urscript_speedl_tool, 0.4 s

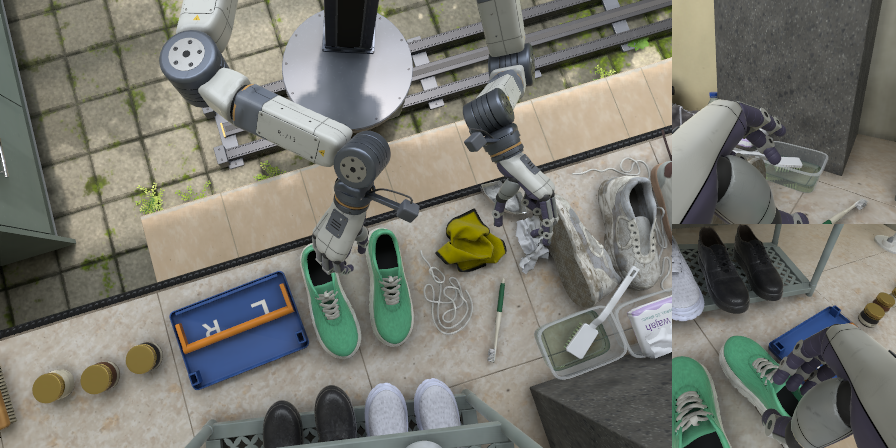R 37 862 52, 26 93 -25, -65 -2 -76, 26, tips 16 28 123, 21 67 125, 4 69 125, -12 70 121, -28 73 109. L 347 865 105, -4 58 -82, -80 47 37, 65, tips 9 -6 124, 21 -99 126, 4 -73 125, -10 -43 56, -22 -42 51. Base. Camera 1066, 0 99 13, 100 0 0

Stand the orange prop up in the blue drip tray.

speedl(in_tool([-0.002, 0.001, 0.002, 0.00, 0.00, 0.00]), a=5) # right
rq_move(171) # right
set_thumb([-0.001, 0.003, 0.001]) # right
set_index([0.000, -0.001, 0.001]) # right
set_middle([0.002, -0.001, 0.000]) # right
set_ring([0.000, 0.000, 0.000]) # right
set_little([0.000, 0.000, 0.000]) # right
speedl(in_tool([0.000, 0.000, 0.000, 0.00, 0.00, 0.00]), a=5) # left
rq_move(83) # left
set_thumb([0.000, 0.000, 0.000]) # left
set_index([0.000, 0.000, 0.000]) # left
set_middle([0.000, 0.000, 0.000]) # left
set_ring([0.000, 0.000, 0.000]) # left
set_little([0.000, 0.000, 0.000]) # left
set_base([0.000, 0.000, 0.000])
